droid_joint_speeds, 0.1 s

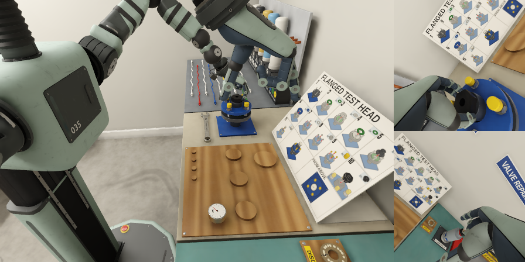R joints 150 21 64 95 71 -20 -18, 508 -103 427, -1 0 -100, 100 1 -1, 61, tips 13 -11 103, 13 89 104, 5 37 62, -9 34 56. L joints 148 50 -9 104 7 1 -48, 500 439 139, 0 0 -100, -100 -4 0, 38, tips 13 -15 104, 20 -65 105, 5 -65 105, -8 -34 49. Torso joints 738. Base. Camera 464 -389 573, -14 79 -59, 99 13 -6

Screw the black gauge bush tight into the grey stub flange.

[0.00, 0.00, 0.00, 0.00, 0.00, 0.00, 0.00, 0.25, 0.000, 0.000, 0.000, 0.000, 0.000, 0.000, 0.000, 0.000, 0.000, 0.000, 0.000, 0.000, -0.46, 0.04, 0.00, -0.88, -0.84, -1.67, -1.40, 0.71, 0.000, 0.000, 0.000, 0.000, 0.000, 0.000, 0.000, 0.000, 0.000, 0.000, 0.000, 0.000, 0.000, 0.000, 0.000, 0.00]
